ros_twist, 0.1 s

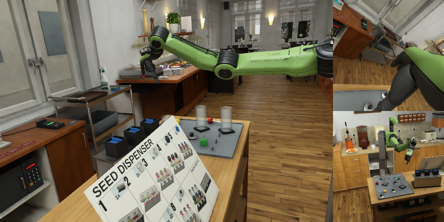R 234 -839 342, -22 -13 -97, -28 -94 19, 72, tips 15 -12 123, 15 105 124, 6 43 74, -10 40 66. Base. Camera 1012 -88 519, -72 -62 -30, -63 77 -8

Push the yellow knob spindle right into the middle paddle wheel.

twist: {linear: {x: 0.000, y: 0.000, z: 0.000}, angular: {x: 0.00, y: 0.00, z: 0.00}}
gripper: {position: 0.072}
thumb: {thumb_x: 0.000, thumb_y: 0.000, thumb_z: 0.000}
index: {index_x: 0.000, index_y: 0.000, index_z: 0.000}
middle: {middle_x: 0.000, middle_y: 0.000, middle_z: 0.000}
ring: {ring_x: 0.000, ring_y: 0.000, ring_z: 0.000}
cmd_vel: {linear: {x: -0.002, y: 0.000}, angular: {z: -0.57}}
